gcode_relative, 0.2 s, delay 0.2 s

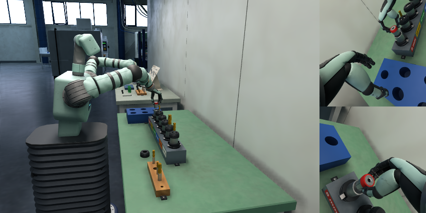R 526 205 183, 0 0 -100, 94 34 0, 24, tips 13 19 104, 20 57 106, 6 54 105. L 455 417 246, 0 0 -100, -88 48 0, 64, tips 13 -1 104, 20 -77 105, 5 -78 106. Camera 239 -1313 576, 19 95 -26, 98 -20 1

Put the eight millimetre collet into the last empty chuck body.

T1 G91 G1 X0.2 Y-0.6 Z0.3 A0.0 B0.0 C0.0 S9.4
T1 M100 (thumb) 0.8 1.8 0.0
T2 G91 G1 X0.3 Y-0.5 Z0.5 A0.0 B0.0 C0.0 S64.3
